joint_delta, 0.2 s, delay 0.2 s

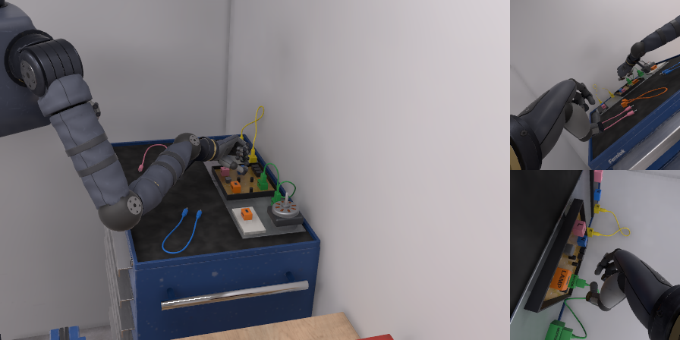R joints 6 30 -20 105 -17 -42 -17, 594 -313 76, 60 -63 -49, 75 65 8, 7, tips 18 31 105, 18 63 107, 6 43 73, -10 40 65, -22 39 59. L joints -30 36 -8 129 101 -22 -77, 367 114 123, 50 -55 -67, -45 50 -74, 8, tips 17 -30 106, 18 -64 108, 6 -43 74, -10 -40 66, -21 -39 60. Torso joints 895. Base. Camera -522 -1375 841, 65 61 -45, 70 -71 6

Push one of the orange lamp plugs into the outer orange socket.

R559341529515444232554504t500497501i500502501m500500501r500500501l500500501 L500500499500499501501501t500500500i500500500m500500500r500500500l500500500 B500500500
